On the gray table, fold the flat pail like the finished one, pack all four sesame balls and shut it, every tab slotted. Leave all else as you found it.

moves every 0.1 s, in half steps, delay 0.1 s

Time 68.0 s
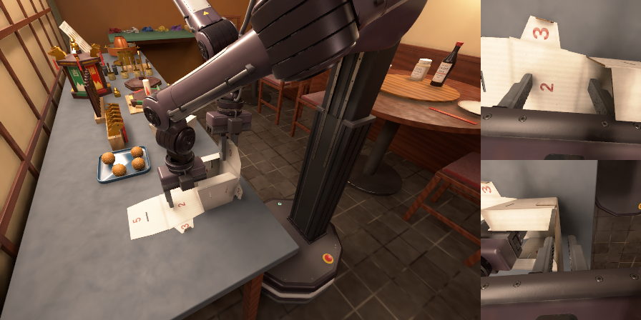C538 R493595372496598479588513546020e453489434 L464620355497600506588500547080e518508319

R500508498
hold
R502500500500500500480
hold
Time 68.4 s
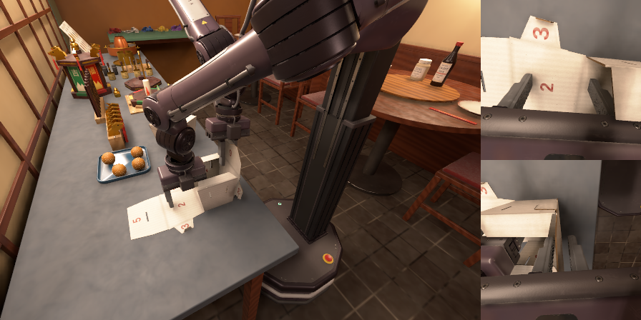C538 R492599371496598478588513546020e453491434 L464620355497600506588500547080e518508319

hold
hold
hold
hold
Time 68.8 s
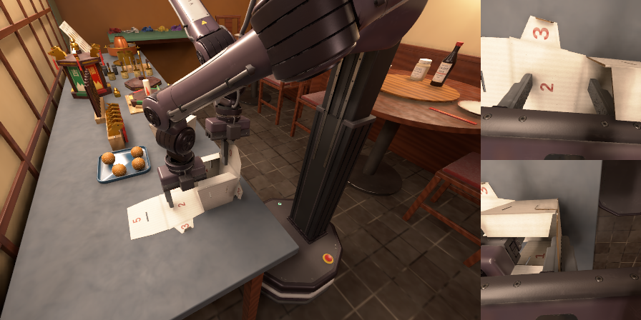C538 R492599371496598478588514546001e453491434 L464620355497600506588500547080e518508319

R502498502500500500500
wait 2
L504494498
L498480494502502502460
L464472478506502504460
